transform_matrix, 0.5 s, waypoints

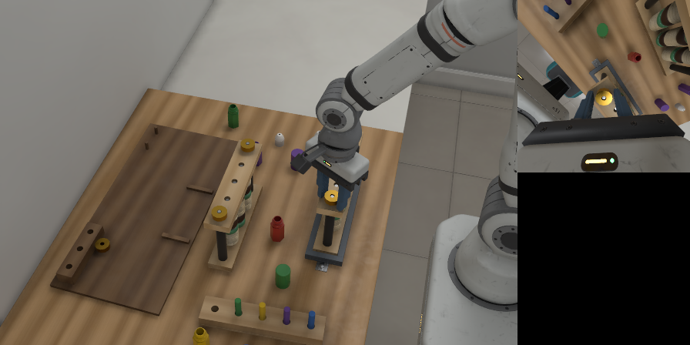R 371 -42 162, -1 0 -100, 87 -49 -1, 36. Base. Camera 274 777 1082, 19 -66 -72, -96 -27 -1
matrix: 0.492 0.871 -0.006 0.371 0.871 -0.492 0.002 -0.042 -0.001 -0.006 -1.000 0.162; gripper: 0.036
base: 0.000 0.000 0.000

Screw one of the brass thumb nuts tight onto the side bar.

matrix: -0.565 0.825 -0.006 0.371 0.825 0.565 0.003 -0.042 0.006 -0.003 -1.000 0.162
